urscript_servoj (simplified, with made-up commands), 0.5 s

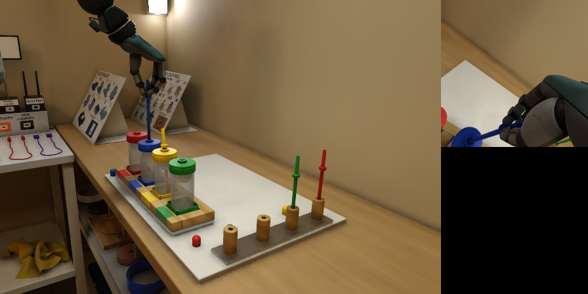R joints 0 16 145 -18 6, 456 16 296, 0 7 -100, 100 -10 -1, 0, tips 15 38 124, 21 54 126, 4 49 124. Torso joints 829. Base. Camera 137 -797 418, 53 80 -30, 84 -55 2
servoj([0.0079, 0.2866, 2.5281, -0.3159, 0.1100])
rq_move(255)
set_thumb([0.015, 0.038, 0.124])
set_index([0.021, 0.054, 0.126])
set_middle([0.004, 0.049, 0.124])
set_torso([0.829])
set_base([0.000, 0.000, 0.0000])

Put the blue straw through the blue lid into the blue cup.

servoj([-0.0463, 0.2964, 2.5014, -0.3031, 0.0026])
set_thumb([0.016, 0.046, 0.122])
set_index([0.021, 0.045, 0.123])
set_middle([0.004, 0.050, 0.124])
set_base([0.000, 0.000, 0.0002])
